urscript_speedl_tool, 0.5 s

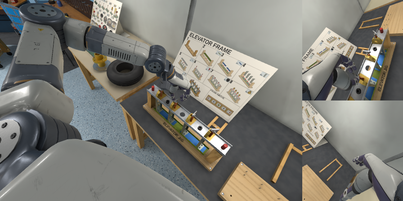R 580 148 -54, 0 100 0, 56 0 83, 96, tips 15 -12 123, 21 106 124, 4 106 125, -13 107 122, -28 104 102. L 121 462 377, 0 100 -1, -100 0 -8, 22, tips 15 -28 125, 24 -65 125, 6 -66 125, -10 -40 66, -22 -39 59. Base. Camera 704, 0 79 62, 100 0 0

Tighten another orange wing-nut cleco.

speedl(in_tool([0.000, 0.000, 0.000, 0.00, 0.00, 0.00]), a=5) # right
rq_move(0) # right
set_thumb([0.000, 0.000, 0.000]) # right
set_index([0.000, 0.000, 0.000]) # right
set_middle([0.000, 0.000, 0.000]) # right
set_ring([0.000, 0.000, 0.000]) # right
set_little([0.000, 0.000, 0.000]) # right
speedl(in_tool([0.001, 0.000, 0.000, 0.01, 0.02, -1.52]), a=5) # left
rq_move(198) # left
set_thumb([0.000, 0.000, 0.000]) # left
set_index([0.000, 0.000, 0.000]) # left
set_middle([0.000, 0.000, 0.000]) # left
set_ring([0.000, 0.000, 0.000]) # left
set_little([0.000, 0.000, 0.000]) # left
set_base([0.000, 0.000, 0.000])
